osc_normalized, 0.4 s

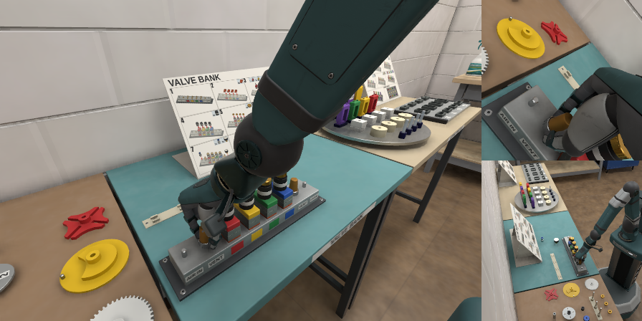R 477 -98 51, 1 -1 -100, 97 -26 1, 10, tips 15 27 124, 16 60 126, 6 45 64. Base. Camera 297 138 360, 36 -80 -47, -92 -40 -2

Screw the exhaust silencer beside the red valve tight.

[0.000, 0.000, 0.000, 0.000, 0.000, 0.000, 0.65, -0.027, -0.096, 0.016, 0.010, 0.108, 0.029, 0.001, 0.000, 0.023, 0.000, 0.000, 0.000]
